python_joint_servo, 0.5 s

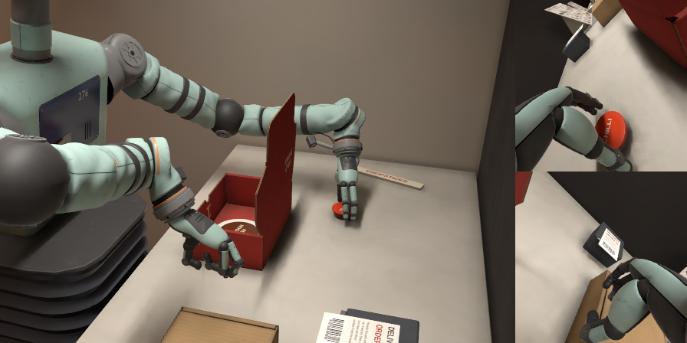R joints 100 61 -95 138 81 -100 146, 421 -137 922, 0 0 -100, 99 -16 0, 24, tips 13 14 91, 14 64 91, 5 36 62. L joints 42 43 -8 70 111 -99 -35, 564 312 823, 3 -6 -100, -34 94 -6, 78, tips 13 6 105, 18 -84 105, 3 -85 106. Torso joints 216. Base. Camera 703 -835 1467, -26 86 -44, 96 28 0
right.servo_j([1.748, 1.069, -1.666, 2.406, 1.407, -1.740, 2.548])
right.gripper.move(0.024)
right.move_thumb(0.013, 0.014, 0.091)
right.move_index(0.014, 0.064, 0.091)
right.move_middle(0.005, 0.036, 0.062)
left.servo_j([0.728, 0.756, -0.146, 1.215, 1.940, -1.727, -0.605])
left.gripper.move(0.078)
left.move_thumb(0.013, 0.006, 0.105)
left.move_index(0.018, -0.084, 0.105)
left.move_middle(0.003, -0.085, 0.106)
torso.move(0.216)
base.move(0.000, 0.000, 0.000)

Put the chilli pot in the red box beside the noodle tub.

right.move_thumb(0.014, 0.014, 0.091)
right.move_middle(0.005, 0.037, 0.063)
left.servo_j([0.725, 0.744, -0.146, 1.196, 1.924, -1.714, -0.629])
